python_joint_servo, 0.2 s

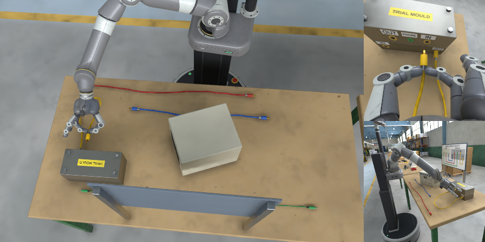R joints 76 60 36 84 8 25 1, 630 -488 961, 66 3 -75, 13 -99 8, 3, tips 0 -15 159, 30 95 176, 0 11 162, -30 96 176. Torso joints 847. Base. Camera 1115 97 2408, -39 -11 -91, -19 98 -3
arm.servo_j([1.321, 1.047, 0.636, 1.467, 0.139, 0.437, 0.009])
arm.gripper.move(0.003)
arm.move_thumb(0.000, -0.015, 0.159)
arm.move_index(0.030, 0.095, 0.176)
arm.move_middle(0.000, 0.011, 0.162)
arm.move_ring(-0.030, 0.096, 0.176)
torso.move(0.847)
base.move(0.000, 0.000, 0.000)

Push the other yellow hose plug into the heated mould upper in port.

arm.servo_j([1.270, 1.076, 0.606, 1.423, 0.152, 0.407, 0.047])
arm.gripper.move(0.000)
arm.move_thumb(0.000, 0.000, 0.149)
arm.move_middle(0.000, -0.015, 0.144)
arm.move_ring(-0.030, 0.095, 0.176)
